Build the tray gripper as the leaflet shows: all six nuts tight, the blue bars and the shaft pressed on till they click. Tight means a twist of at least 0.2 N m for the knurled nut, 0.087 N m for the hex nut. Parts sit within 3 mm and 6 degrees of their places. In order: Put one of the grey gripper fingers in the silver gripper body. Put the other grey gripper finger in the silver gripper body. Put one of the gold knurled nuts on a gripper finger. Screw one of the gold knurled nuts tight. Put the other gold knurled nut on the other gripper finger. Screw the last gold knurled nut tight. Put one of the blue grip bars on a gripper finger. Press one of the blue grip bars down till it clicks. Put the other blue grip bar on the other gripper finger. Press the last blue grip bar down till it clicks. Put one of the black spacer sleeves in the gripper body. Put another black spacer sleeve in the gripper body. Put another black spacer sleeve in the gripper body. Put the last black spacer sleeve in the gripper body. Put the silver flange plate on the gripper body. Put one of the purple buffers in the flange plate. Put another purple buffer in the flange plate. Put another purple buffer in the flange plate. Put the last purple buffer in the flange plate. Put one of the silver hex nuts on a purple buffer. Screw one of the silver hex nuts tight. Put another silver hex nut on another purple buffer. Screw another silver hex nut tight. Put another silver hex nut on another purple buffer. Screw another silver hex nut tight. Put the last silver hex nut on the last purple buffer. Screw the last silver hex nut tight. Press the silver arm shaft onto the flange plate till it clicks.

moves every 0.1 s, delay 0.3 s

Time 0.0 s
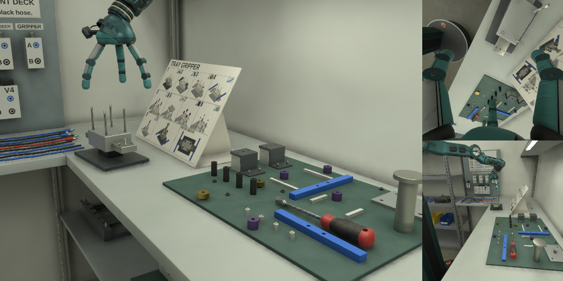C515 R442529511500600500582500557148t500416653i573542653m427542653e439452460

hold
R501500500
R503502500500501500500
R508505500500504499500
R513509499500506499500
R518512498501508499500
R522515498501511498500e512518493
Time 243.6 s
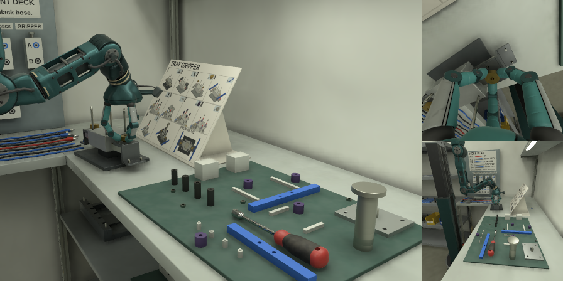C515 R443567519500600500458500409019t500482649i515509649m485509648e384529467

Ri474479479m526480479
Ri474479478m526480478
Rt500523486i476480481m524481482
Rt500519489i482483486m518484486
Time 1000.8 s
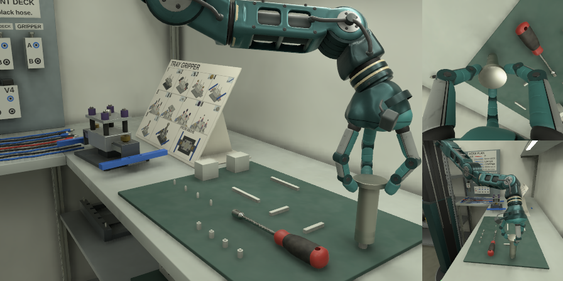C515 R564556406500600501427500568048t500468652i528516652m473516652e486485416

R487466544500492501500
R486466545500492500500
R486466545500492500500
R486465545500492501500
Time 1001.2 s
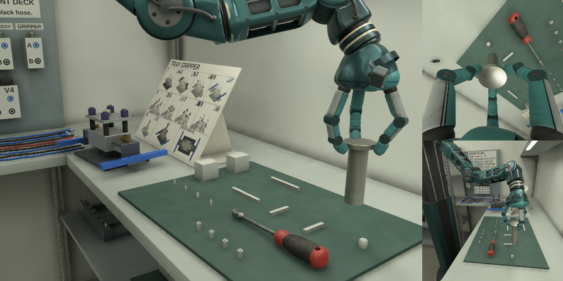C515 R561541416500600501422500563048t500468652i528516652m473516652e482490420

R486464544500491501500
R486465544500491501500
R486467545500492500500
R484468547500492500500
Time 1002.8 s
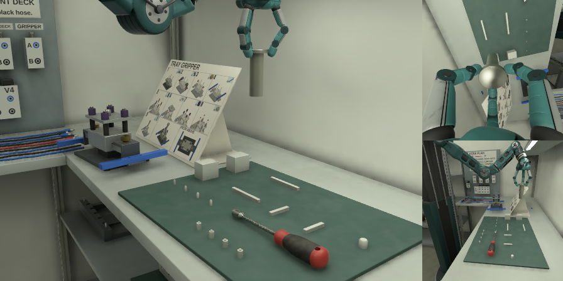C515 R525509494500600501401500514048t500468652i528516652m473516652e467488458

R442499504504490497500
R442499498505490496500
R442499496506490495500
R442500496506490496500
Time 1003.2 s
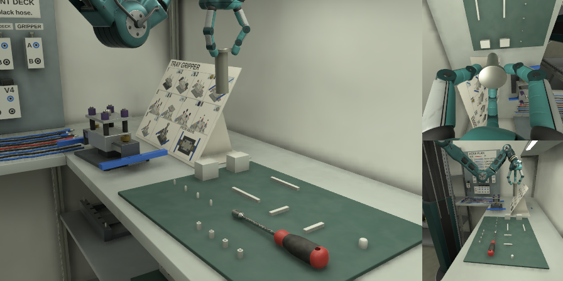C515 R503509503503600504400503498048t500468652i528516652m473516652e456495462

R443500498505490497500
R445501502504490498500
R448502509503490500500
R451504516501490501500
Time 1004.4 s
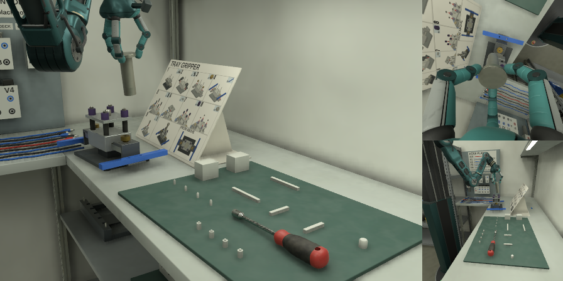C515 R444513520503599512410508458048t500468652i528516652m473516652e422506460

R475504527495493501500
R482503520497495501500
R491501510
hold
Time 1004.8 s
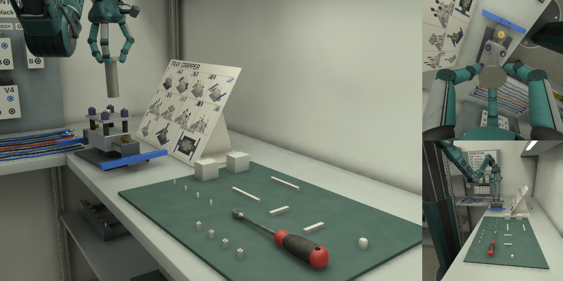C515 R431516534500600502416501446048t500468652i528516652m473516652e417500470

R500498499501499500500
hold
hold
R500505500
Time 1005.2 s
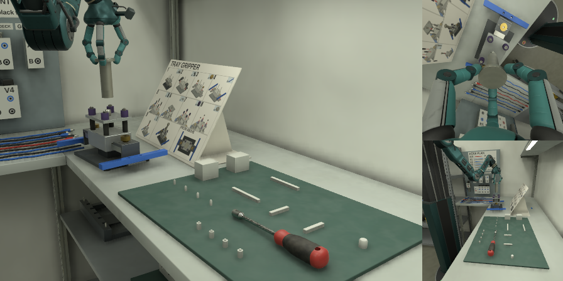C515 R428517538500600500418500443048t500468652i528516652m473516652e415496474

R500512500
R501516499
R501515499
R501512499
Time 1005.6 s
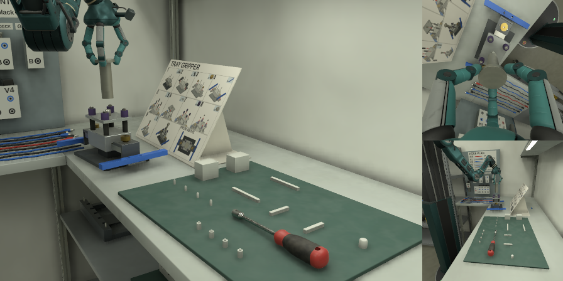C515 R428518538500600500418500443048t500468652i528516652m473516652e415497473

R500509500
R500507500
R500505500
R500502499
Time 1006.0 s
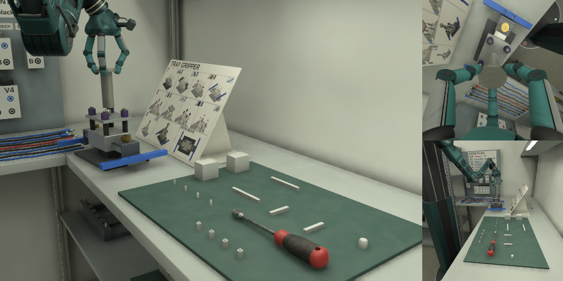C515 R428524538500600500418500443048t500468652i528516652m473516652e415499471

Rt500516494i481488492
hold
hold
R501501501
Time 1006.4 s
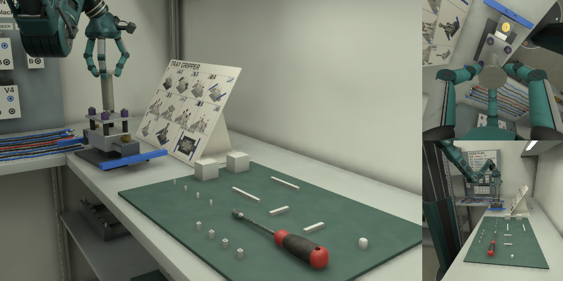C515 R428526538500600501418500443048t500468652i528516652m473516652e415500470

hold
R501501502
R499501502
R498501501
R498501500
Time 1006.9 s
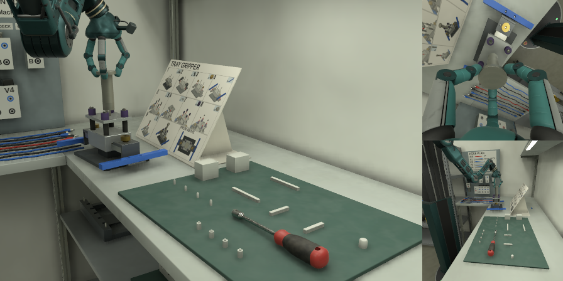C515 R428526538500600500418500443048t500468652i528516652m473516652e416500470

R498501499
R498501498
R499501497
hold
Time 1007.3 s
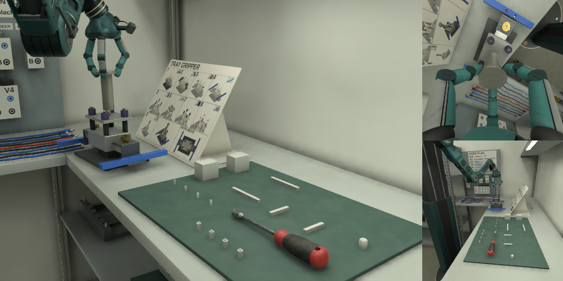C515 R428526538500600500418500443048t500468652i528516652m473516652e415500470

R501501498
R502500499
R503500499
R503500500
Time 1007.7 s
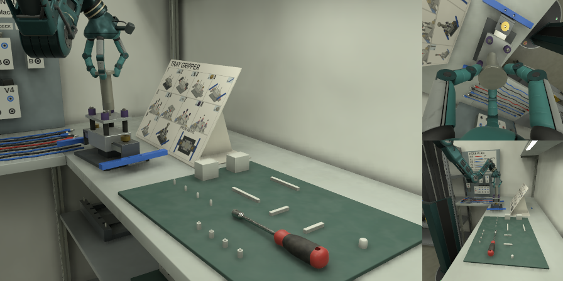C515 R427526538500600500418500443047t500469652i528516652m473516652e415500469

R502500501
R502500502
R501500502
R500499502
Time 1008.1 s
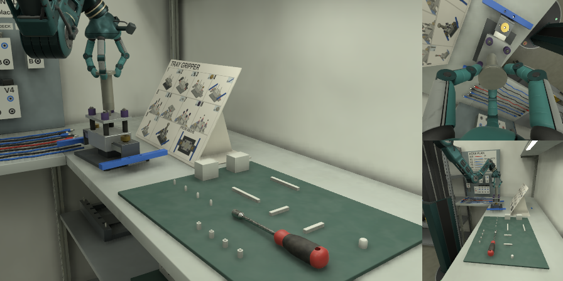C515 R428526537499600500418500443047t500469652i528516652m473516652e416500469

R498499501
Rt500509498i489493496m513492495
R498499499t500506499i489493496
Ri489493496
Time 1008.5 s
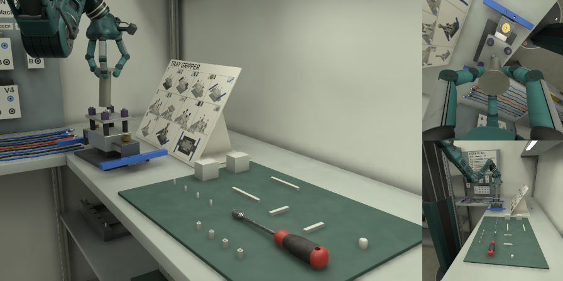C515 R428526538500600500418500443030t500477649i520512649m480512650e416500470

R500499499i488493495m514492494
hold
hold
hold
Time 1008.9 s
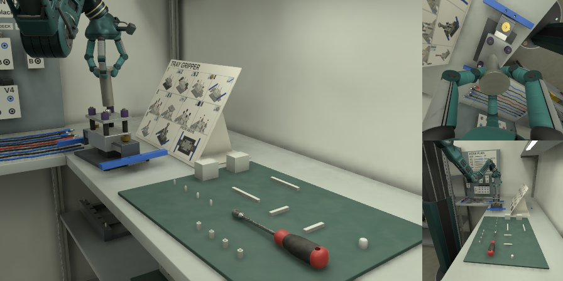C515 R428526538500600500418500443029t500479650i520512650m480512650e415500470

R500503499
R500507499
R500508499
R500506500
R500505500
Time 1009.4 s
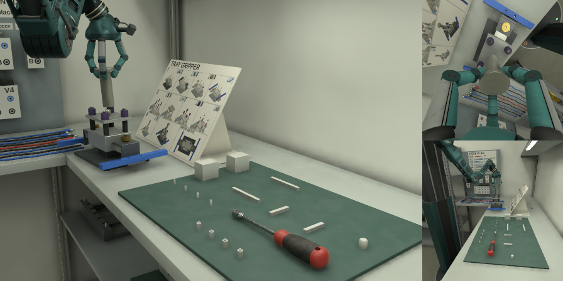C515 R428527538500600500418500443029t500479650i520511650m480512650e415500469

R500505500i488494495
R500507500i488494495
R500508500i488494495
R500508499i488494496
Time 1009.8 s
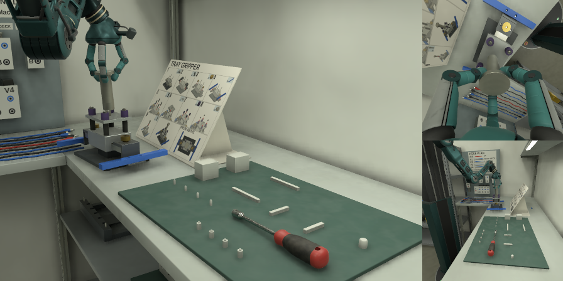C515 R428529538500600501418500443028t500479649i520511650m480512650e415501468

Ri488495496m514493494
Ri488495496m514493494
R500507500i488495496m514493494
Ri488495495m514493494
Ri488495495m513493494
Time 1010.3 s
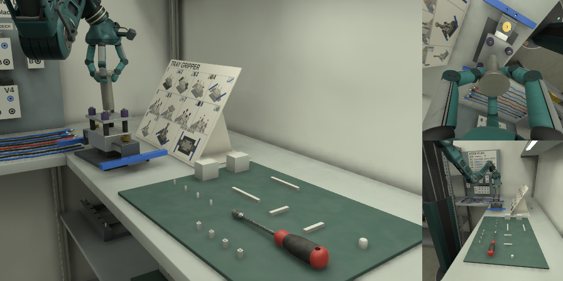C515 R428530538500600501418500443027t500479649i519511650m481511650e415501468

R500504499i488495495m513493494
R500502499i488495496
R500501500i488495496
R501499500i488495495m513494494
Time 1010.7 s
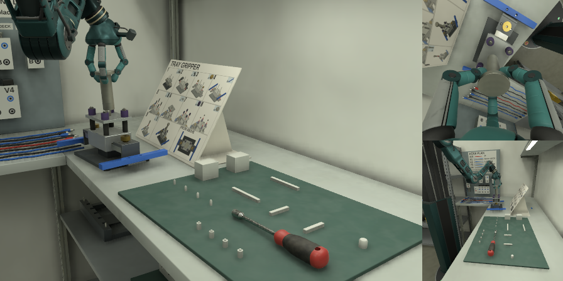C515 R428530538500600501418500443027t500479649i519511649m481511649e415501468

R501497499i487495495m513494494
R500496500i487495495m514494494
R500496500i487495495m514494494
Ri487495494m514494494
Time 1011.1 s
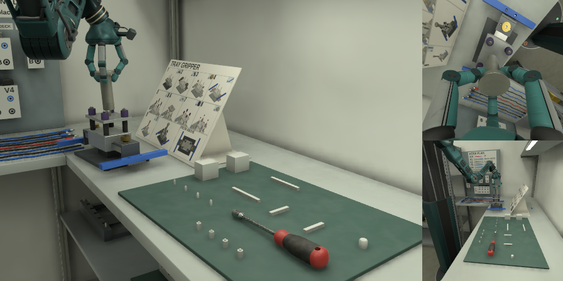C515 R428529538499600500418500443027t500479649i520511650m481511650e415501468

Ri487496494m514494494
Ri487496494m514494494
R500498499i487496494m514494494
R500493499i487496494m514494494
R500489500i487496494m514494493
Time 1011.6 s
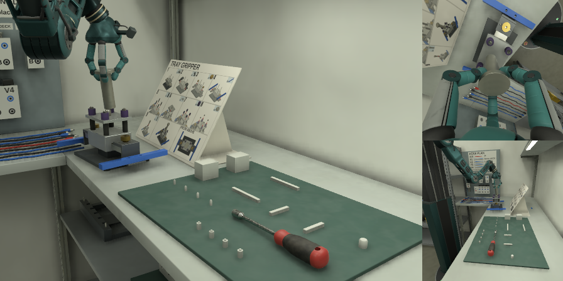C515 R428528538500600500418500443027t500479649i519511650m480511650e415501469

R500491500i487496494m514494493
R500496500i486496494m514494493
Ri486496494m514494494
Ri486496494m514494494
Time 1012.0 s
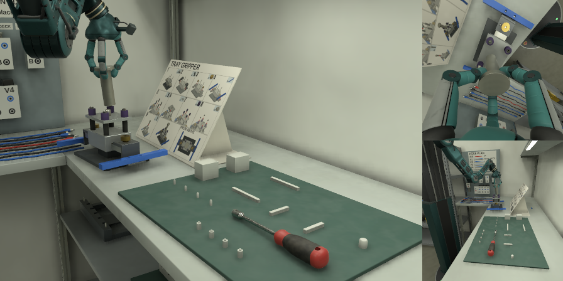C515 R428526538500600500418500443027t500479649i519511650m480511650e415500469

Ri486497494m514494494
Ri486497494m515494493
Ri486497494m515494493
Rt500505498i486497494m515494493
Ri486497494m515494493
Ri486497494m515494493
Ri486497494m515494493
Ri486497494m515494493
R500501499i486497494m515494493
R500503499i486497494m515494493
R500505500t500504498i486497494m515494493
R500505500i485497494m515494493
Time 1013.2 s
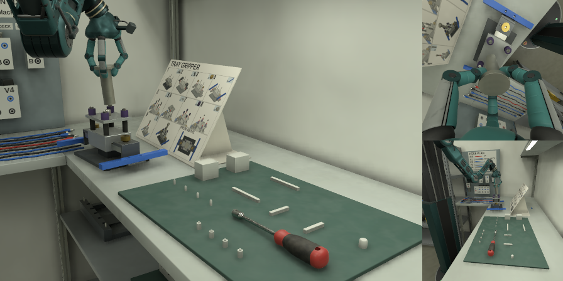C515 R428526538500600500418500443027t500479649i519511650m480511650e415500470

R500505500i485497494m515494493
R500504500i485497494m515494493
R500505499i485497494m515494493
R500505499i485497494m516494493
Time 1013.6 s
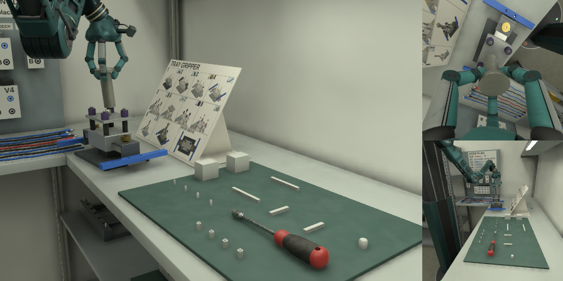C515 R428528538500600500418500443027t500479649i519511650m481511650e415500469

R500505499i485497494m516494493
R500507499i485497494m515494493
R500508499t500504499i485497494m515494493
Ri485498494m515494493
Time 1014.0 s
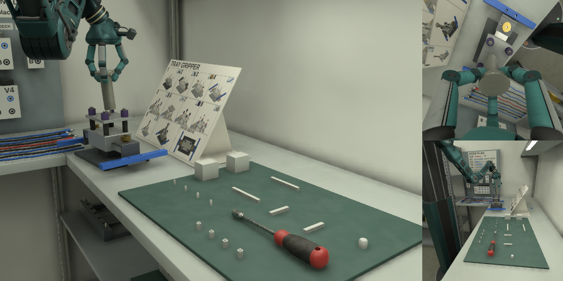C515 R428529538500600501418500443027t500479649i519511650m481511650e415501468

Ri486498494m515494493
Ri486498494m515494493
R500507499i486498495m515494494
R500506499i486498495m515494494
R500504499i486498495m515494494
R500502499i486498495m515494493
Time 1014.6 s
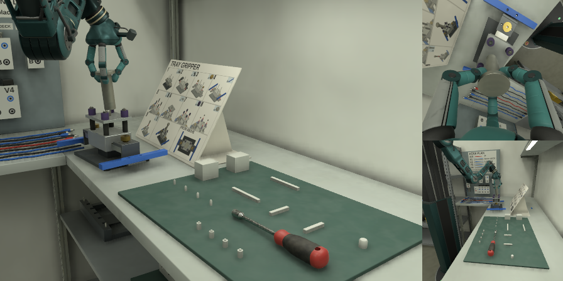C515 R428530538500600501418501443027t500479650i519511649m481511649e416501468

R500500499i486498495m515494493
R500499499i486498494m515494493
R500497499i485498494m515494493
R500496499i485498494m515494493
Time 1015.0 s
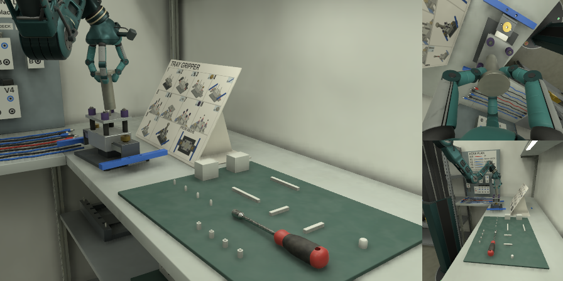C515 R428530538500600501418500443027t500479650i519511649m481511649e416501468

Ri485498494m515494493
Ri485498494m515494493
Ri485498494m515494493
Ri485498494m516494493
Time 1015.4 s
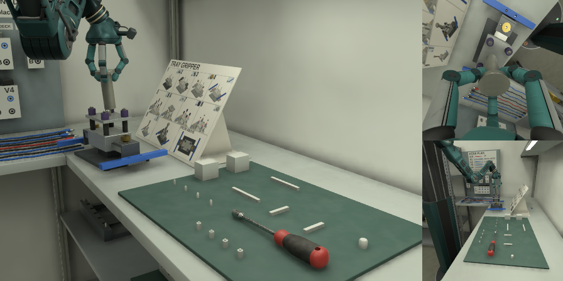C515 R428529538500600500418500443027t500479650i519511650m481511649e416501468

R500496500i485498494m516494493
R500490500i485498494m516494493
R500489500i485498495m516494493
R500493500i485498495m516494493
Ri485498494m516494493
Ri485498494m516494493
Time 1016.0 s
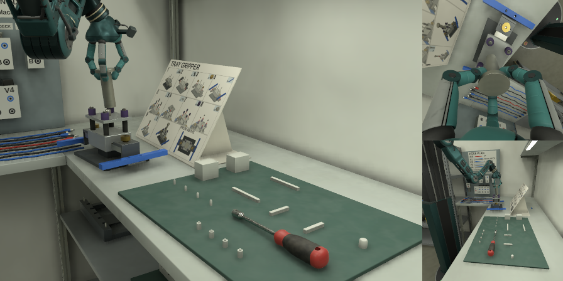C515 R428527538500600500418500443027t500479650i519511650m481511650e415500469

Ri485498494m516494493
R500500499i485498494m516494493
R500503499i485498494m516494492
R500505499i485498494m516494492
R500505500i485498494m516494492
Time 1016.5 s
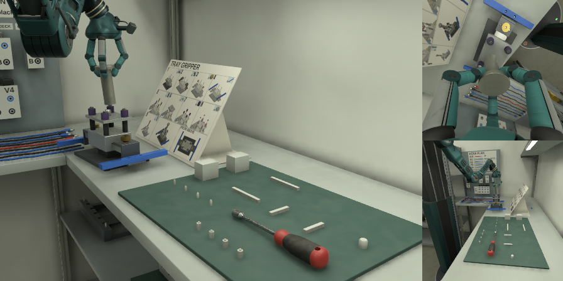C515 R428526538500600500418500443027t500479650i519511650m481511650e415500470

R500504500i485498494m516494492
R500505500i485498494m516494492
R500505499i485498494m516494492
R500505499i485498494m516494492
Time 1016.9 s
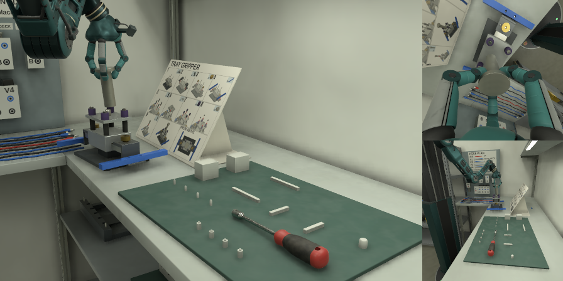C515 R428528538500600500418500443027t500479650i519511650m481511650e415500469

R500505499i485498494m516494492
R500507499i485498494m516494493
R500508499i485498494m516494493
Ri485499494m516495493
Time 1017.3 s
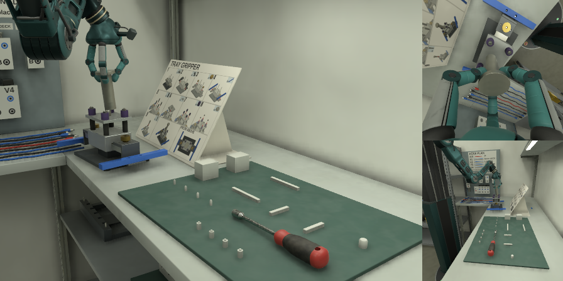C515 R428529538500600500418500443027t500479650i519511650m481511650e416501468

Ri485499495m516495493
Ri485499495m516495493
R499507499i485499495m515495493
R499505499i485499495m515495493
R499500499i485499495m516495493
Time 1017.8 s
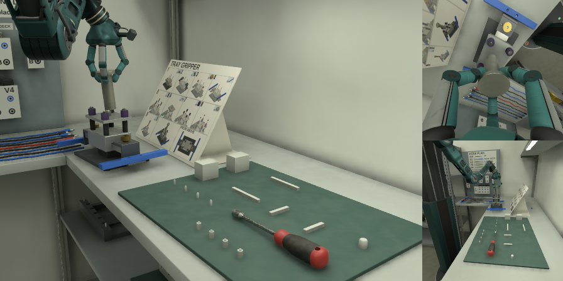C515 R428530538500600501418501443027t500479650i519511649m481511649e416501468

R500496499i485499495m516494493
R500492500i485499495m516494493
R500490500i485499494m516494493
Ri485499494m516494493
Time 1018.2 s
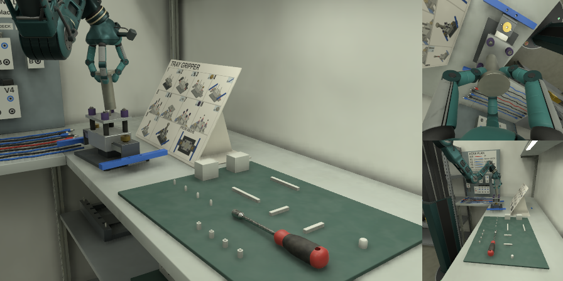C515 R428530538500600501418500443027t500479650i519511650m481511649e416501468

Ri485499494m516494493
Ri485499494m516494492
Ri485499494m516494492
R500500501498500502500i485499494m516494492
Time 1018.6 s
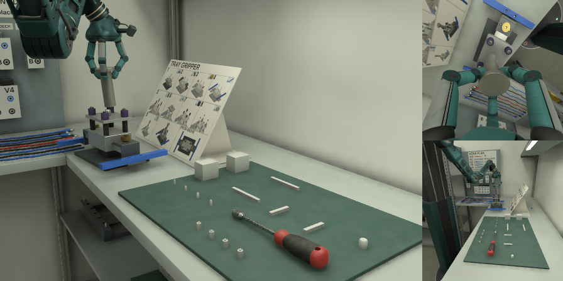C515 R428527538500600500418500443027t500479650i519511650m481511650e415500469

R500502501496500507500i485499494m516494492
R501502500495500508500i485499494m516494492
R501501499497500505500i485499494m516494492
Ri485499494m516494492
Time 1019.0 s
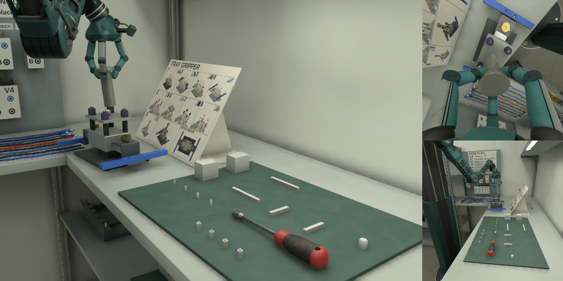C515 R428527538499600499418499443027t500479650i519511650m481511650e416500470

Ri485499494m516494492
Ri485499494m516494492
R500500500i485499494m516494492
R501501501i485499494m516494492
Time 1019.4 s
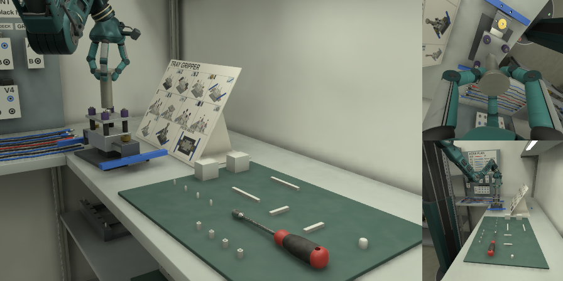C515 R428528538491599495419490443027t500479650i519511650m481511650e418498472

R501502501i485499494m516494492
R501502501i485499494m516494492
R500502500i485499494m517495492
R500503499i485499494m517495492
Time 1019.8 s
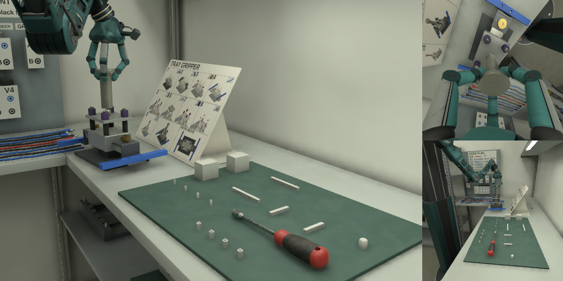C515 R428528538491599495419490443027t500479650i519511650m481511650e418498471

R500503499i484499494m517495492
R500503500i484499494m517495492
R500502500i484499494m517495492
Ri485499494m517495492
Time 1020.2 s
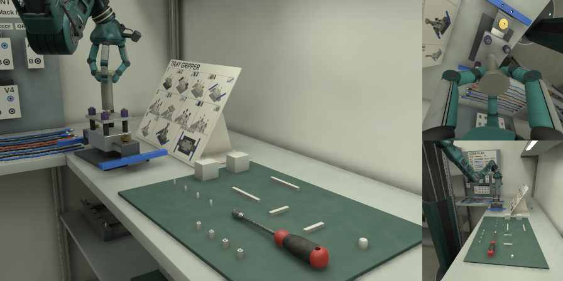C515 R428530538491599495419490443027t500479650i519511650m481511650e418499471

Ri484499494m517495492
Ri484499494m517495492
Ri484499494m517495492
Ri484499494m517495492
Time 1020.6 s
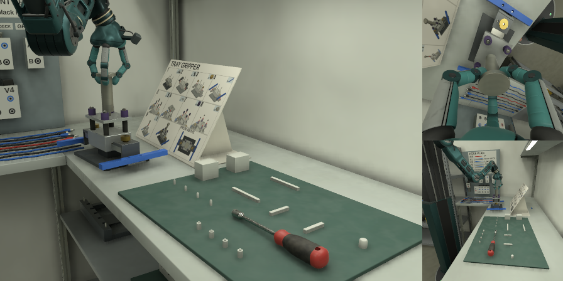C515 R428531538491599495419490443027t500479650i519511650m481511650e418499471

R500501500i484499494m517495492
R500503500i484499494m517495492
R500505499i484499494m517495492
R500505499i484499494m517495492
R500504499i484499494m517495492
R500503500i484499494m517495492
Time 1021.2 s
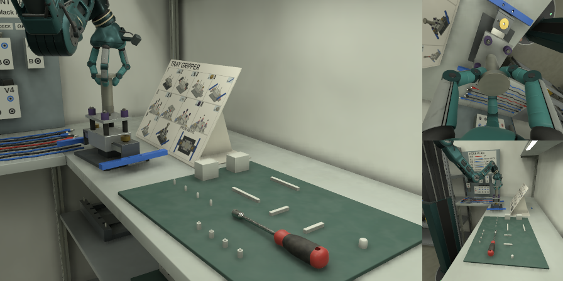C515 R428532538491599495419490443027t500479650i519511650m481511650e418499471

R500503500i484499494m517495492
R500503500i484499494m517495492
R500505499i484499494m517495492
R501506499i484499494m517495492
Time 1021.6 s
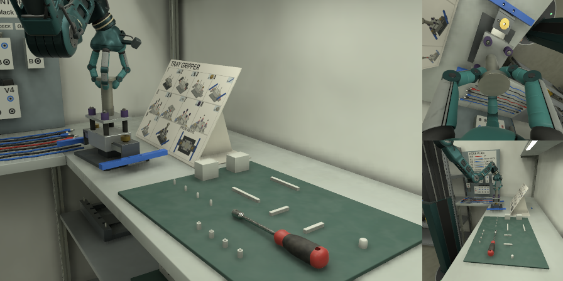C515 R428534538491599495419490443027t500479650i519511650m481511650e418500470

R501506500i484499494m517495492
R501507501i484499494m516495493
Rt500503498i484499494m516496493
Ri484499495m515496494
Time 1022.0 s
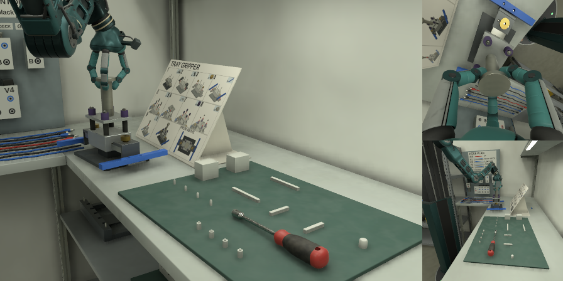C515 R428534538491600496419490443027t500479650i519511650m481511649e418500470

Ri484500495m516495494
Ri484500495m516495493
Ri484500495m516495493
Ri484500495m516495493
Ri484500494m516496493
R501505500i484500494m516496493
R501502500i484500495m516496494
R501499501i484500495m516495493
R501497501i484500495m517495493
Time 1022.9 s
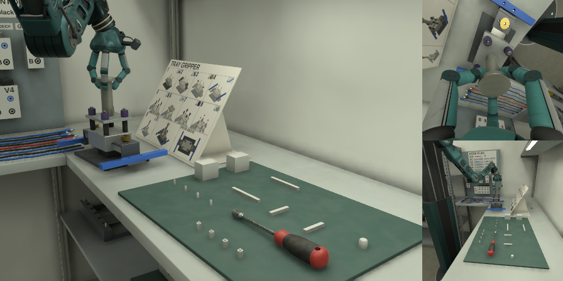C515 R428535538491600496419490443027t500479649i519511649m481511649e418500470

R501496500i484499494m517495492
R501496500i484499494m517495492
Ri484499494m517495492
Ri484499494m517495492
